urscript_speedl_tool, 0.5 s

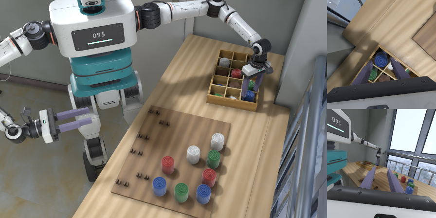R -291 894 800, 94 0 34, 34 0 -94, 44. L 417 1065 1111, 0 100 0, -87 0 -50, 67. Base. Camera 1935, 0 73 68, 100 0 0

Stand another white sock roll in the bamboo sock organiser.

speedl(in_tool([0.000, 0.000, 0.000, 0.00, 0.00, 0.00]), a=5) # right
rq_move(167) # right
speedl(in_tool([0.063, 0.177, -0.060, 0.00, 0.01, -0.05]), a=5) # left
rq_move(121) # left
set_base([0.000, 0.000, 0.000])
